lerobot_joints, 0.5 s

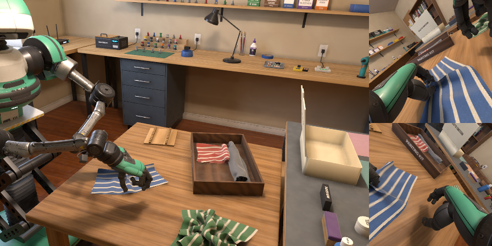R joints 64 8 -38 54 47 -63 -19, 681 -43 813, 1 1 -100, 74 67 1, 45, tips 15 17 124, 24 77 125, 6 77 125, -10 40 66, -21 39 60. L joints 64 19 -89 89 -1 -102 114, 557 82 760, 35 21 -91, -69 -60 -41, 0, tips 16 -40 123, 24 -55 125, 5 -55 125, -11 -42 56, -22 -42 51. Torso joints 216. Base. Camera 1142 -703 1425, -36 83 -42, 91 41 4
{"right_j1.pos": 63.8, "right_j2.pos": 8.5, "right_j3.pos": -38.2, "right_j4.pos": 54.5, "right_j5.pos": 47.1, "right_j6.pos": -62.7, "right_j7.pos": -19.4, "right_grip.pos": 47, "right_thumb_x.pos": 15.1, "right_thumb_y.pos": 17.1, "right_thumb_z.pos": 124.5, "right_index_x.pos": 23.8, "right_index_y.pos": 76.6, "right_index_z.pos": 125.1, "right_middle_x.pos": 6.0, "right_middle_y.pos": 77.1, "right_middle_z.pos": 125.1, "right_ring_x.pos": -9.6, "right_ring_y.pos": 40.0, "right_ring_z.pos": 66.0, "right_little_x.pos": -20.9, "right_little_y.pos": 38.8, "right_little_z.pos": 59.6, "left_j1.pos": 64.1, "left_j2.pos": 18.9, "left_j3.pos": -88.8, "left_j4.pos": 89.2, "left_j5.pos": -0.6, "left_j6.pos": -102.5, "left_j7.pos": 113.6, "left_grip.pos": 0, "left_thumb_x.pos": 16.1, "left_thumb_y.pos": -39.7, "left_thumb_z.pos": 123.0, "left_index_x.pos": 23.6, "left_index_y.pos": -54.7, "left_index_z.pos": 125.0, "left_middle_x.pos": 5.4, "left_middle_y.pos": -54.6, "left_middle_z.pos": 124.9, "left_ring_x.pos": -10.5, "left_ring_y.pos": -42.5, "left_ring_z.pos": 55.9, "left_little_x.pos": -22.0, "left_little_y.pos": -42.2, "left_little_z.pos": 51.1, "t1.pos": 215.8, "forward.pos": 0.0, "left.pos": 0.0, "turn_left.pos": 0.0}

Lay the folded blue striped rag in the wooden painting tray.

{"right_j1.pos": 57.8, "right_j2.pos": 8.4, "right_j3.pos": -41.1, "right_j4.pos": 65.7, "right_j5.pos": 41.5, "right_j6.pos": -64.0, "right_j7.pos": -10.0, "right_grip.pos": 47, "right_thumb_x.pos": 15.3, "right_thumb_y.pos": 16.9, "right_thumb_z.pos": 124.5, "right_index_x.pos": 23.8, "right_index_y.pos": 76.7, "right_index_z.pos": 125.0, "right_middle_x.pos": 6.0, "right_middle_y.pos": 77.2, "right_middle_z.pos": 125.1, "right_ring_x.pos": -9.6, "right_ring_y.pos": 40.1, "right_ring_z.pos": 65.9, "right_little_x.pos": -20.6, "right_little_y.pos": 38.7, "right_little_z.pos": 59.7, "left_j1.pos": 64.0, "left_j2.pos": 17.9, "left_j3.pos": -91.3, "left_j4.pos": 88.1, "left_j5.pos": -4.5, "left_j6.pos": -103.7, "left_j7.pos": 114.8, "left_grip.pos": 0, "left_thumb_x.pos": 17.2, "left_thumb_y.pos": -54.5, "left_thumb_z.pos": 117.1, "left_index_x.pos": 21.9, "left_index_y.pos": -46.8, "left_index_z.pos": 121.9, "left_middle_x.pos": 5.2, "left_middle_y.pos": -47.3, "left_middle_z.pos": 121.3, "left_ring_x.pos": -10.8, "left_ring_y.pos": -42.8, "left_ring_z.pos": 55.6, "left_little_x.pos": -21.6, "left_little_y.pos": -42.1, "left_little_z.pos": 51.1, "t1.pos": 215.7, "forward.pos": 0.0, "left.pos": 0.2, "turn_left.pos": 0.0}
